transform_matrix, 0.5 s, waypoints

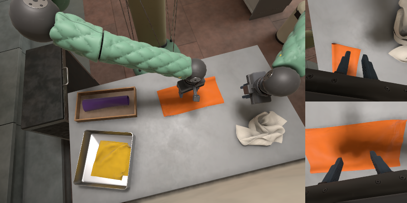R 729 57 67, -1 0 -100, 15 -99 0, 69. L 819 264 153, -28 0 -96, 96 -10 -28, 30. Base. Camera 1028 -109 830, -36 -2 -93, 21 97 -10
right matrix: 0.989 0.148 -0.007 0.729 0.148 -0.989 -0.004 0.057 -0.007 0.003 -1.000 0.067; gripper: 0.069
left matrix: 0.093 0.956 -0.278 0.819 0.995 -0.096 0.004 0.264 -0.022 -0.277 -0.961 0.153; gripper: 0.030
base: 0.000 0.000 0.000

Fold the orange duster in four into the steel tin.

right matrix: 1.000 0.011 -0.002 0.727 0.011 -1.000 0.003 0.068 -0.002 -0.003 -1.000 0.013
left matrix: 0.093 0.956 -0.277 0.819 0.995 -0.096 0.004 0.263 -0.023 -0.276 -0.961 0.153
